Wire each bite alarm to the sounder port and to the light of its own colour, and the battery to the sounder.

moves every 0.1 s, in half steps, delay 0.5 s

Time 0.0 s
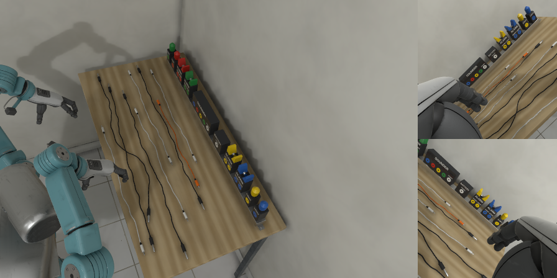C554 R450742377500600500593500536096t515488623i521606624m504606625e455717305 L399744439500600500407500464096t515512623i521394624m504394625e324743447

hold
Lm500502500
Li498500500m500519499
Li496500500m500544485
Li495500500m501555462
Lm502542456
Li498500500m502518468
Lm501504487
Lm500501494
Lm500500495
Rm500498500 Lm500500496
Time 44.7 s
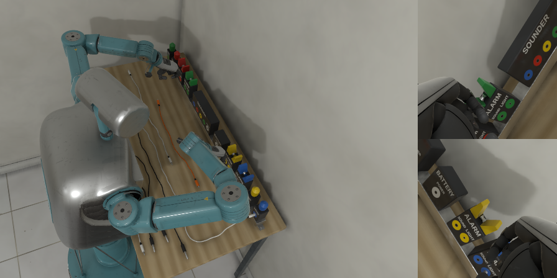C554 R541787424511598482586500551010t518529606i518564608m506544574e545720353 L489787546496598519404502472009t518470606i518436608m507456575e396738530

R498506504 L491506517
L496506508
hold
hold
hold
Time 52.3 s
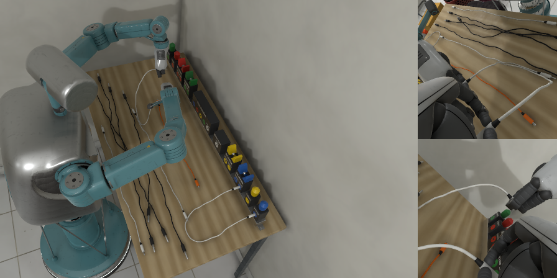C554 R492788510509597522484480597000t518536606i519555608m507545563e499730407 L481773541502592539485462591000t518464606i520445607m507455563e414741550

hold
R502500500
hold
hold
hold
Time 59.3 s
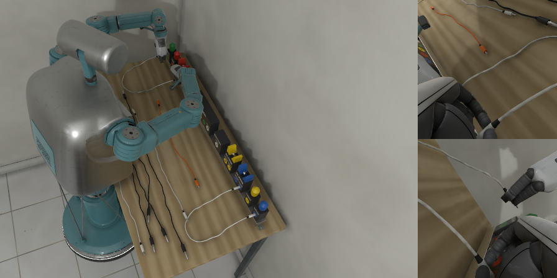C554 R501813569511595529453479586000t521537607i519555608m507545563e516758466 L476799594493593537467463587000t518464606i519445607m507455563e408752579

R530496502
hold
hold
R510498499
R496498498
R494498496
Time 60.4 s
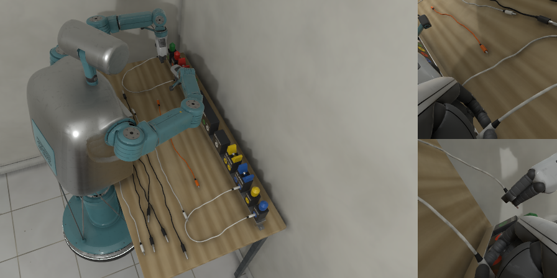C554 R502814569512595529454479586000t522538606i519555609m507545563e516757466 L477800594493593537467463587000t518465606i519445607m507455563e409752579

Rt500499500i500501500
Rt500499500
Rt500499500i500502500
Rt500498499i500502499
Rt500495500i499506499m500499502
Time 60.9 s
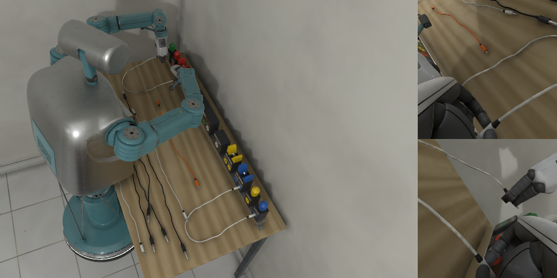C554 R501814569512595529454479586000t521538606i519555609m507545563e516757466 L477800594493593537467463587000t518465606i519445607m507455563e409752579

Rt498494500m500499505
Rt498497500i500503499m500498507
Rt498500500m500499507
R498498500i500499500m500500506
R496486494t499501500
R491474486 L500502498
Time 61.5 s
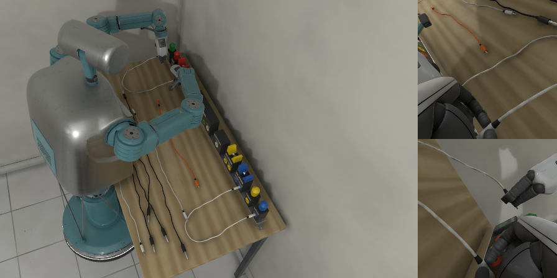C554 R501813569512595529454479586003t521534606i518559609m507545563e516757466 L477800594493593537467463587000t518465606i519445607m507455563e409752579

R494466474e527466480 L508516494
R496462464498498500500e533462474 L515534489500498500500
R490452461m500500501e532460472 L523552485500496498500
R478444465498496502500e527460474 L527562484502496498500
R475448475 L523554491
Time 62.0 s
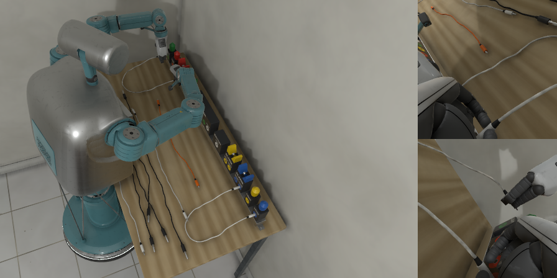C554 R501812569512595529454479586006t518532606i518562608m507543573e517756466 L477800594493593537467463587000t518465606i519445607m507455563e408752579

R479464485498498500500 L516536497500498498500
R488480493 L508520500
hold
R500500500
hold
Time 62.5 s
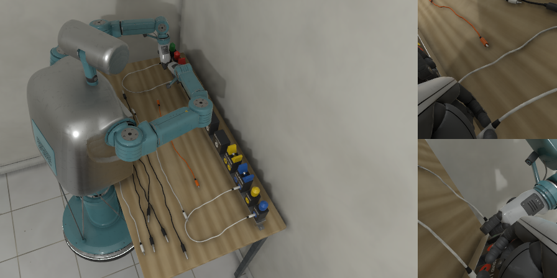C554 R498801561511595529453480586006t518532606i518562608m507543574e525746459 L481810591493592537465463586000t518465606i519445607m507455563e412756578

hold
hold
L506500504
L512500505500500502500
L514500505
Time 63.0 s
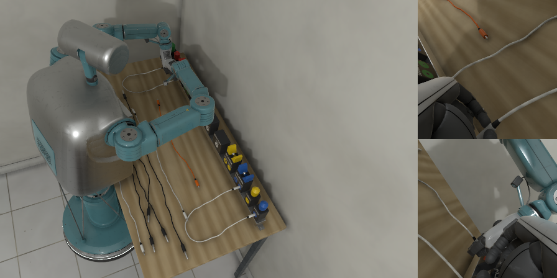C554 R495796558511595528452480586006t518532606i518562608m507543574e526743458 L483815591493593537464463586000t518465606i519445607m507455563e414759576

L512500505
L510500505
L508498504
L508496502
L508494502
L506494502
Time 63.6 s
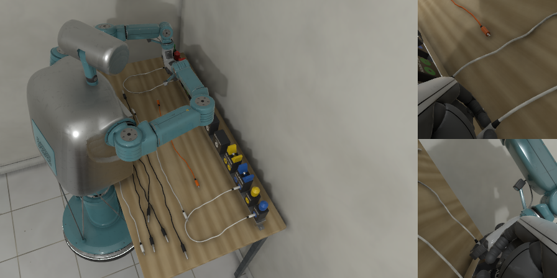C554 R495796558511595528452480586006t518532606i518562608m507543574e525743458 L486815592493593537464463586000t518465606i519445607m507455563e417758575

Lt500495499i501507495
Lt501493498i502508494
Lt501492497i502509494
L504500500502500498500t501488494i503512491
L506500502506504492500t502483491i504517487m500500501
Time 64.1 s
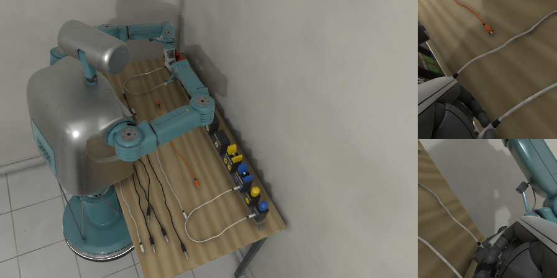C554 R495796558511595528452480586006t518532606i518562608m507543574e525743458 L487814592492592537464463586000t518465606i519445607m507455563e419758574

L508498504507508484500t502480488i505519484
L510496505507508484500t502478486i505521482e477498509
L514494507505506486500
L518492507m500500499
L518492507t502480487
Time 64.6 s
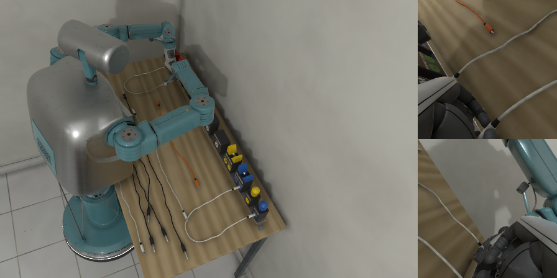C554 R495796558511595528452480586006t518532606i518562608m507543574e525743458 L488814592494592538464462585000t518464606i519445607m507455563e420758574

L516492503
L514492503502500496500
Lt502479485i504521484
hold
hold
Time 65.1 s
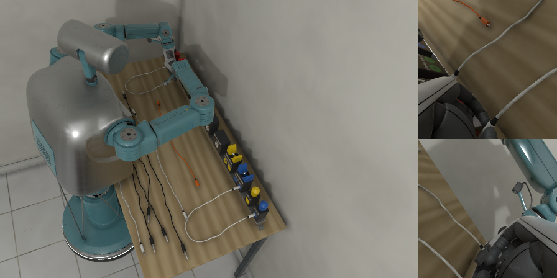C554 R494796558511595528452480586006t518532606i518562608m507543574e525743458 L490814594504591542465462586000t519463606i519445607m507455563e415758576

L514490503
L516490503
L518490503
L518490503
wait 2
L506494502
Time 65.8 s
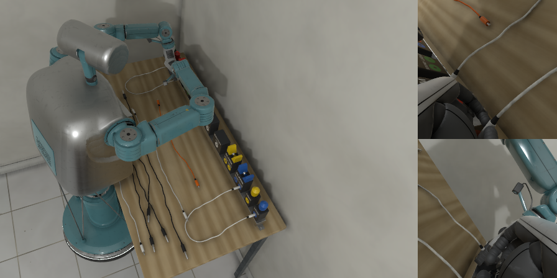C554 R494796558511595528452480586006t518532606i518562608m507543574e525743458 L490814594505590542465462586000t520462605i519445608m507455562e416758576

L496498500
L496500498
hold
Lt501481487i504520485
Lt501484490i504517488m500500499
Lt500489494i502512493
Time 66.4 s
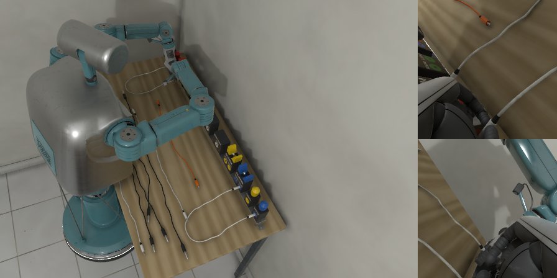C554 R494796558511595528452480586006t518532606i518562608m507543574e525743458 L491814594506590543465462586000t521462605i519444608m507455562e416758576

Lt500496498i501505498
L500498500t500501500i501500500m500500501
Li500499500m500500501
Lt500501499i500498499
Lt500502499i499498499
Lt500504500i499497499
Li500497500
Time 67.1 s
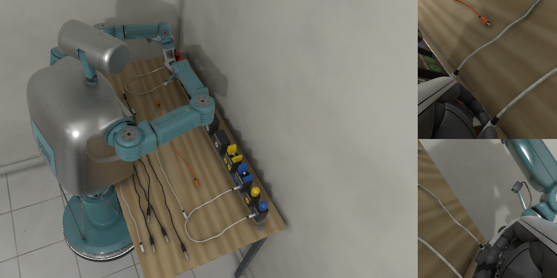C554 R495796558511595528452480586006t518532606i518562608m507543574e525743458 L490814594506590543464462585000t519463606i519444608m507455562e415758576

Lt500501500i500497500m500501502
Lt499500500m500501505
Rt500497500i500503499 L498498498t499500501m500501506
Rt500496500 L496486492m500500506
R502498496500502500500i500503500 L489472485500498500500t499504501i499497500m499500506
R509492475498512502500 L475462483498486496500t499504500i499496500m499500505
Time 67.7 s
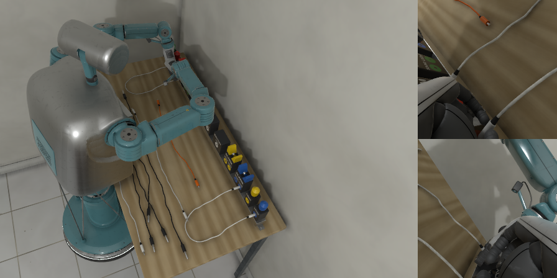C554 R495796558511595528452480586006t518532606i518562608m507543574e525743458 L490814594506590543464462585005t519467605i518440608m507455563e415758576

R517488453496522502500 L459460486496472492500i499497500
R520484439494534502500 L447458491495458490500m500500502
R522484435492546502500 L444460495495446488500
R524484436492552502500 L444464499493440484500
R525484440492552502500 L446468501493438484500e412484505
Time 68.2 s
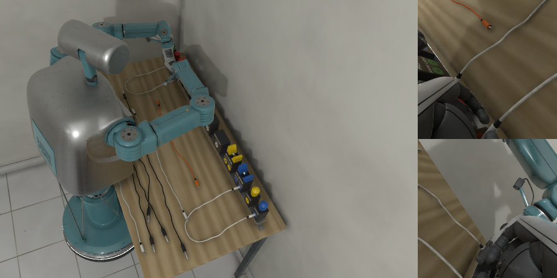C554 R495796558511595528453480586010t518529606i518565607m507544574e526743458 L489811592506590543464462585006t518468606i518437608m507456571e413757577

R523486443492552502500 L448468503493438484500e420478501
R521488443492552502500 L450470505493440484500
R521488445490552503500e502480496 L450474505493440484500
R519488445490552503500e500478500 L448474507493438486500
R521490443490552503500e500482498 L448474509493438486500
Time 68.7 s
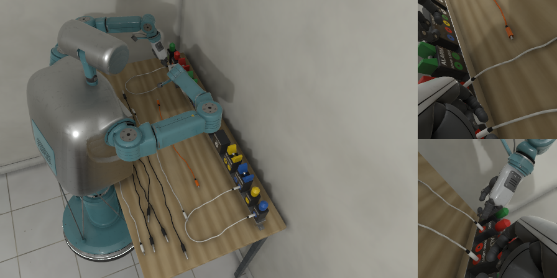C554 R500792543517597518484484597011t518528606i518565608m507544574e532740447 L476800590498592540430470565011t518471606i517434608m506456574e392755581

R521490441490550503500e498484500 L446476509493440484500
R522490439490550503500 L443478511493440484500
R522494437490550503500 L437478518493440484500
R524496434492548502500 L435482522493442486500
R522502437492542502500 L435490524495450488500
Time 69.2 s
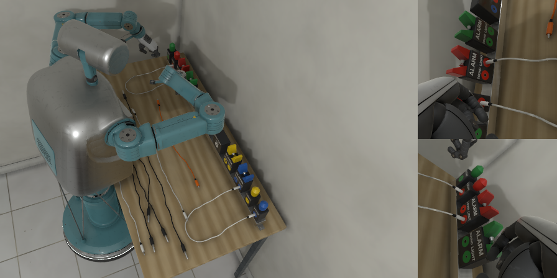C554 R506788527520598503531491595011t518528606i518565608m507544574e534736444 L462793591491594532403485518011t518471606i517434608m506456574e372750580

R517508453494526502500 L451502523498470494500
R508512473496510500500 L471510516498488498500
R503510490 L488510509
hold
R500502500
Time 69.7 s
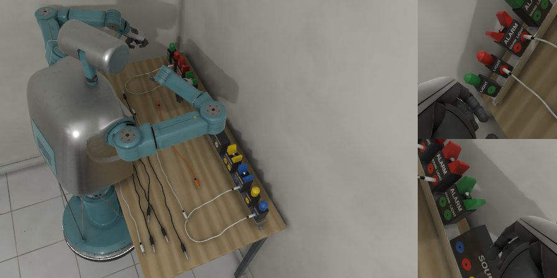C554 R512786510515598488569498572011t518528606i518565608m507544574e535734441 L446787595490597521406498465011t518471606i517434608m506456574e355744575

L500500500
hold
R500500500
B498497497
B493488489
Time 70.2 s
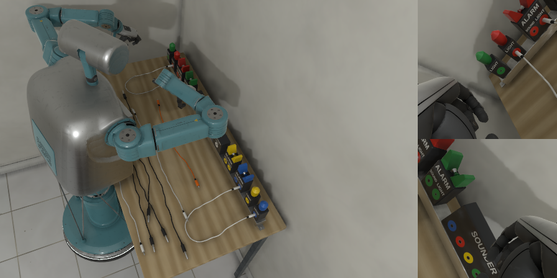C554 R514788503513598484577500563011t518528606i518565608m507544574e536735438 L439788598490598518412500452011t518471606i517434608m506456574e349741571

B486475479
B479464469
B474455461
B471450456
B470449454
B471452456
B475458462
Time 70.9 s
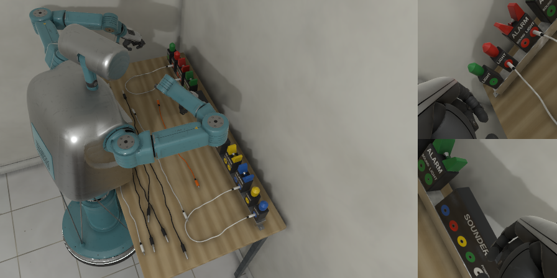C554 R518788490512598483580500560011t518528606i518565608m507544574e536735429 L446789589491598518410500456011t518471606i517434608m506456574e354741567

B481466470
B487477479
B494490490
hold
hold
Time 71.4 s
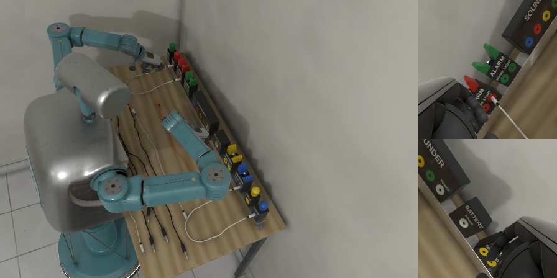C554 R527788440509598482589500546011t518528606i518565608m507544574e535735378 L473788549494598520404500472011t518471606i517434608m506456574e378741545

hold
hold
hold
hold
hold
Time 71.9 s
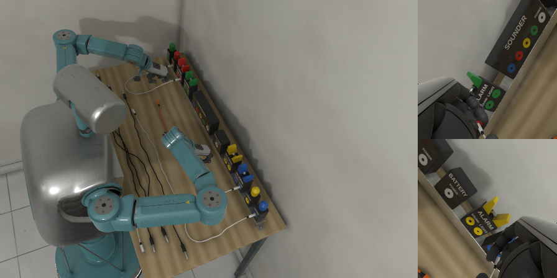C554 R528788426508598481591500541011t518528606i518565608m507544574e532735357 L479788537495598520403500477011t518471606i517434608m506456574e386741534

hold
R500522500 L500522500
R500546502 L498546502
R500574502 L498574502500498500500
R502592502500502500500 L498592502500496500500
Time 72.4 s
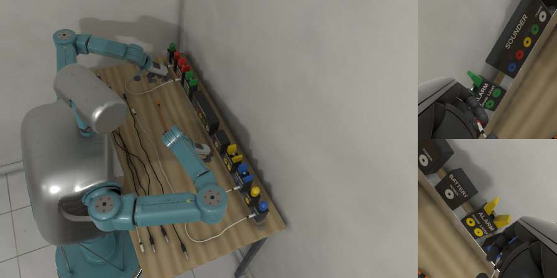C554 R528788426508598481591500541011t518528606i518565608m507544574e532735358 L479788537495598520403500477011t518471606i517434608m506456574e386741535

R502604502e497554510 L498604502
R500606500500502500500e495552510 L498606502500498500500
R500592500 L498594500
R500574500 L500574500
R500550500 L500550500
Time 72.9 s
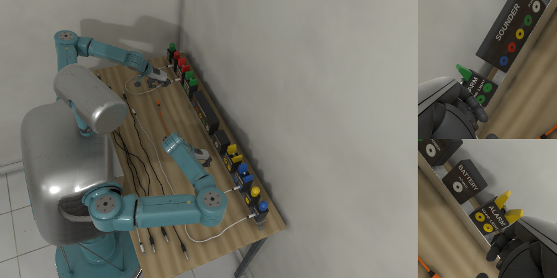C554 R528800426508598481591500541011t518528606i518565608m507544574e532741358 L479800538495598520403500476011t518471606i517434608m506456574e386742535

R500534500t500503500i500497500 L500534500t500498500i500503500
R500524500t499505500i500495500 L500524500t500495500i501505500
R500518500i500495500 L500518500i501505500
R498510500t500503500i501495500 L500510500i501505500
R498506500i500495500 Li500505500
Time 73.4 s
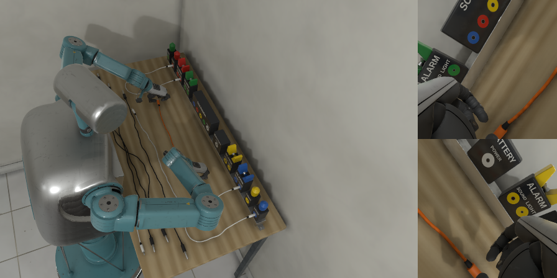C554 R528823426508598480592501540011t518528606i518565608m507544574e530754361 L479823538495598520403500475011t518471606i517434608m506456574e390749535

Rt500502500i500495500 Lt500499500i500505500
Rt500501500i500496501 Lt500498500i500504500
Rt500501499i500499500 Lt500500499i500501499
Rt501505497i501495497m500500497 Lt501496497i501505497m500500497
Rt502509495i502492495 Lt501492495i502508495
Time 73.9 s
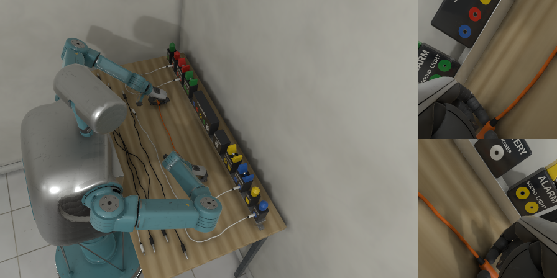C554 R528828426508598481592500540003t517533606i518559607m507544574e530758361 L479828538495598520403500475003t518466606i518440607m506456574e392752535

Rt501509495i502491495m500500497 Lt501491496i502509496m500500497
Rt501510495i502490495m500500497 Lt501490496i502510496m500500497
Rm500500497 Lm500500497
R498496500m500500497 L498496498m500500497
R498488500m500500497 L498488498500500502500m500500497
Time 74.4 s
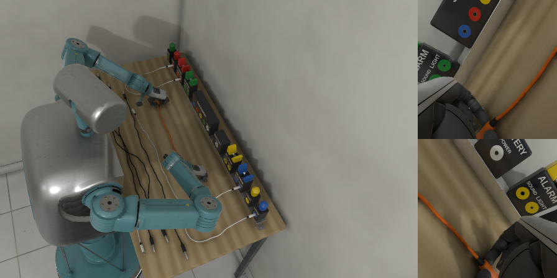C554 R528828426508598481592500540001t518534606i519557607m507544573e530758361 L479828538495598520403500475001t518466605i519443606m506456573e392752535

R500480500t501507497i501491496m500500497e504482502 L500482500m500500497
R498476500t500504499i500494498m500500497 L502476498t501494497i500507496m500500497
R496472506500494500500t500503499i500496498m500500497 L505466488498506498500t501497499i499504498m500500497
R497466514502484500500 L513454475498514496500
R496454526506466500500m500501498 L527444454496530492500m500499498
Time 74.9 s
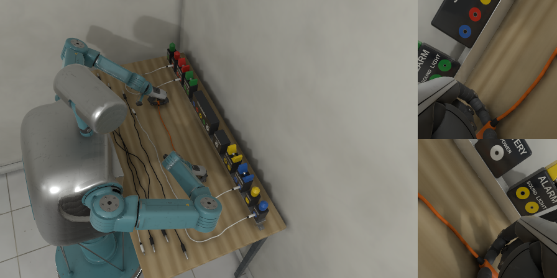C554 R528827426508598481592500540000t518536605i520556607m507544568e530758361 L479827538495598520403500475000t518464605i520444607m506456568e391752535

R496448536508450500500 L542440437493544490500
R498448542508440498500e506456472 L552446429491554486500
R503454546510438499500i500495497e504458470 L558456426489556485500
R505460550510436499500t501506498i501494497e504464470 L560468430489558485500t500495497
R509468552510436499500t501507497i501493496e503474476 L562476432489558487500t500495498
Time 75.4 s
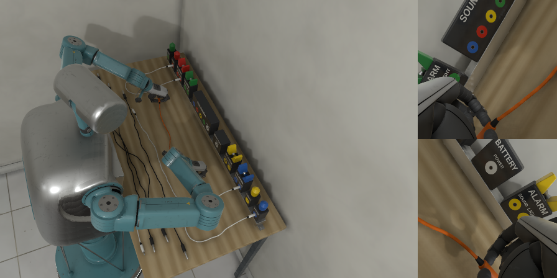C554 R528820428510598483588500547000t518535606i519556608m507544564e531753361 L481818534498598519402501482001t518465606i519444608m506456564e390749535

R513476553510436499500t501508496i502492495e501476486 L562482434491558486500
R517482555510438501500t501509496i501491495e500474498 L562486434491556484500t501494498i501506497
R517492553510438501500t501510495i502490494e499472516 L562494436491556484500t501493497i501507496
R519500553510440499500e496462536 L565500440491554486500t501491496i501508495
R521506545510450499500t501511495i502489493e495466544 L557504449491544488500t501490495i502509494
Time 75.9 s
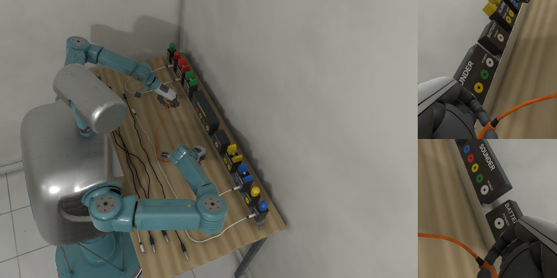C554 R528807441517599498550494586001t518535606i519556608m507545563e532743354 L496806515517598507406514530001t518465606i519444608m506455563e395750536

R522508537508462500500e498500530 L548508459493534490500i502510494
R520514529506470498500e501548516 L540512466496530492500t501489495i502511494e559526483
R516518527506470500500e500582506 L540512468496528492500
R517524525506468500500e493598510 L546522469496528492500
R521536521506466500500 L552538473496528492500
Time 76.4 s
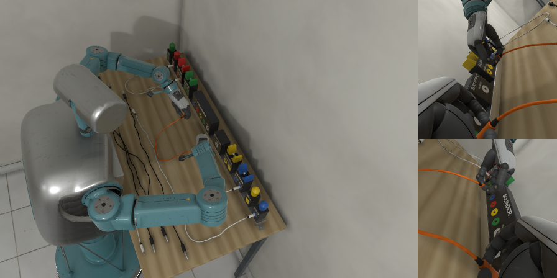C554 R532805455513598514497486599000t518536605i521556608m507545563e532735357 L513804498528595488433528569000t518465606i519444608m506455563e414759535

R519536515506474500500t503510496i498488493 L545540481498520494500
R511526509 L528532492
R504510504 L510516499
Rt504508497i497491494 Lt501493497i502508496
R500500500500500498500t504505499i496494496 Lt501496498i501505497
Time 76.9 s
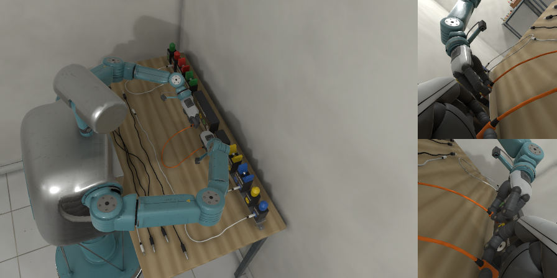C554 R537809463508597522469481593000t517536605i522556608m507545563e531748362 L525808488529592475457536583000t518464606i519444608m506455563e431767529

Rt503504498i496495496
R500500500
Ri500495497
hold
R502502502
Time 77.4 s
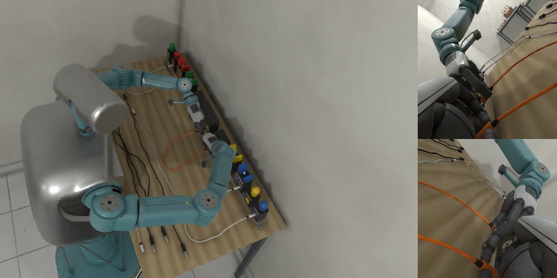C554 R539814465506597525461479590000t518535606i523555608m507545563e529758366 L530814487529592473462537585000t518465606i519444608m506455563e440771523

L500500500500502500500
hold
hold
R502498504500492498500 L506500504498502502500
R506496508502486496500 L510500505498506504500
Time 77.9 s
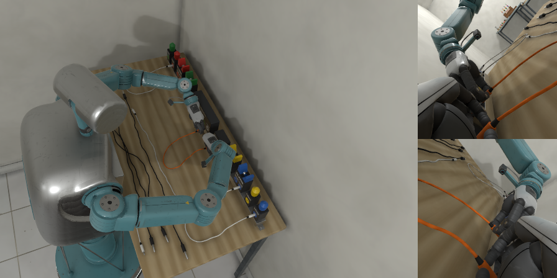C554 R540814465507597525461479590001t519534607i519556608m507545563e529757366 L530814487529592473462537585001t518465606i519444608m506455563e440771523

R511498509502488496500 L512500505
R510500505500492498500 L512500503498502502500
R510500505500496498500 L510500503
R510500505 L510500503
R508498504 L508498506
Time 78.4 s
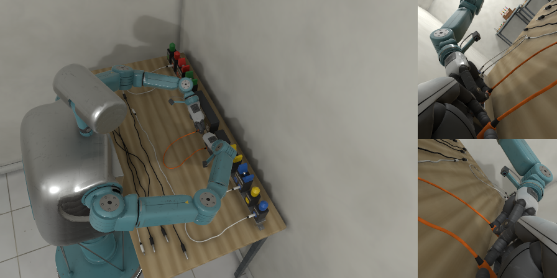C554 R540814466507596526458480588001t519534606i519556608m507545563e528758367 L531814487528592472464538585001t518465606i519444608m506455563e441771523

R508498502 L508498506502500500500
L506498504t500494498i501506497
Lt500493497i502507496
Rt499507497i501494496 Lt500492496i502508495
Rt499508497i501493496 Lt500491496i502509494
